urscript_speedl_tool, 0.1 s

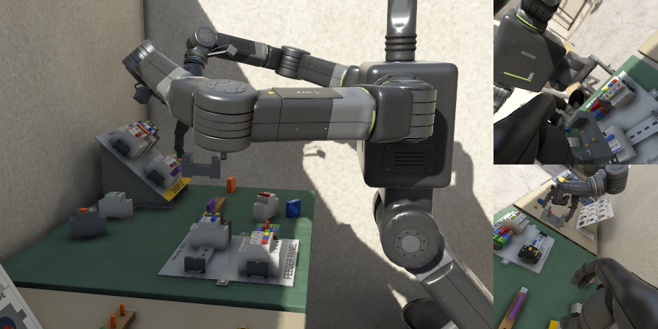R -150 173 1306, 0 100 0, -33 0 -94, 52, tips 15 13 124, 24 80 126, 6 80 125, -10 40 66, -21 39 60. L -94 219 1014, 2 95 30, -100 -1 10, 54, tips 15 0 124, 15 -93 125, 6 -45 63, -10 -43 56, -22 -42 51. Base. Camera 458, 0 23 97, 100 -1 0

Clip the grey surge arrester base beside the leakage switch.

speedl(in_tool([0.000, 0.000, 0.000, 0.00, 0.00, 0.00]), a=5) # right
rq_move(117) # right
set_thumb([0.000, 0.000, 0.000]) # right
set_index([0.000, 0.000, 0.000]) # right
set_middle([0.000, 0.000, 0.000]) # right
set_ring([0.000, 0.000, 0.000]) # right
set_little([0.000, 0.000, 0.000]) # right
speedl(in_tool([0.042, -0.003, 0.135, 0.03, 0.05, 0.04]), a=5) # left
rq_move(151) # left
set_thumb([0.000, 0.000, 0.000]) # left
set_index([0.000, 0.000, 0.000]) # left
set_middle([0.000, 0.000, 0.000]) # left
set_ring([0.000, 0.000, 0.000]) # left
set_little([0.000, 0.000, 0.000]) # left
set_base([0.000, 0.000, 0.00])
